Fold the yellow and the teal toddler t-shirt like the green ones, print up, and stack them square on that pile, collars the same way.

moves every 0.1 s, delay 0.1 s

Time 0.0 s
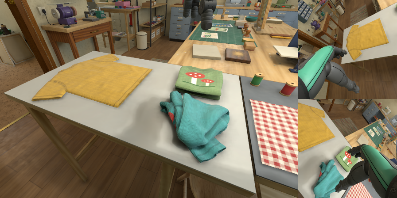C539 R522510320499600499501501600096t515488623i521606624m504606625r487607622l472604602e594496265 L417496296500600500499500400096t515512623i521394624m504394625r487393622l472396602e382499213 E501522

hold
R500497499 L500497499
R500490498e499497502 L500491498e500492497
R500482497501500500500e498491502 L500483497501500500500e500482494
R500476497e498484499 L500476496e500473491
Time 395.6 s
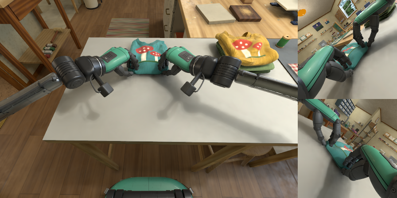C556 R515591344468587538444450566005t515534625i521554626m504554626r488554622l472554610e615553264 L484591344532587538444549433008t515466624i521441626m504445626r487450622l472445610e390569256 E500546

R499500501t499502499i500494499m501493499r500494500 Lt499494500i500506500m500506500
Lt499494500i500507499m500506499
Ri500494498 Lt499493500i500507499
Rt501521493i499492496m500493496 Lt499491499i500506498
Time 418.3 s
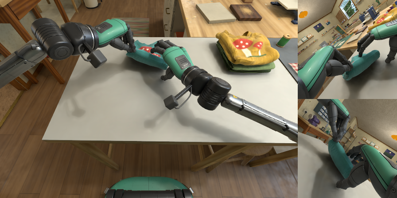C556 R510583343466571562465430562083t516497624i521594626m504594625r488595622l473592608e609572255 L484571347532587538445550433000t513454625i522452625m503448628r487453622l472451610e391562263 E500546

R493499507500504500500t499502500
R495499508500503500500
R497499509
R498499510
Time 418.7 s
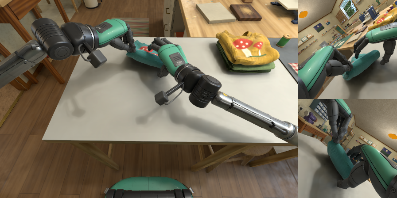C556 R508583346469571563468430564080t515499624i521594626m504594625r488595622l473592608e605576258 L484571347532587538445550433000t513454625i522452625m503448628r487453622l472451610e391562263 E500546

R499499511
R499499511
R499499511
R499500510
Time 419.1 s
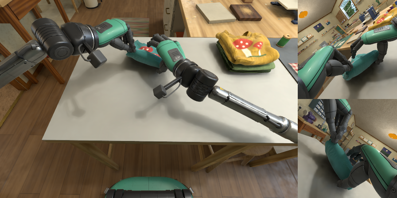C556 R507583350469571563468430564080t515499624i521594626m504594625r488595622l473592608e603576261 L484571347532587538445550433000t513454625i522452625m503448628r487453622l472451610e391562263 E500546

R500500510
R500499510
R501499510e498496506
R501499509e499496505
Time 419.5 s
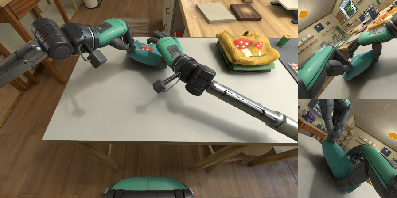C556 R507583355469571563468430564080t515499624i521594626m504594625r488595622l473592608e601576263 L484571347532587538445550433000t513454625i522452625m503448628r487453622l472451610e391562263 E500546

R501500507e499497504
R500500504
R500500502
hold
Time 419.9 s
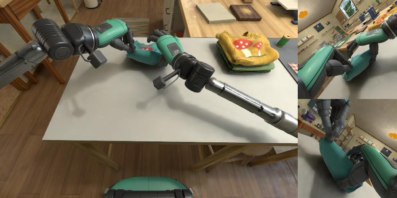C556 R507583357469571563468430564080t515499624i521594626m504594625r488595622l473592608e601575265 L484571347532587538445550433000t513454625i522452625m503448628r487453622l472451610e391562263 E500546

R500499500
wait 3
R501500500t500504500i500498499m500497500r500498500l499496501
R501501499500499500500t500506500i500496499m500495500r500496500l499494501
R502502499t500506500i500496500m500495500r500496500l499495501
R501503499t500506500i500493500m500495500r500496500l500499499
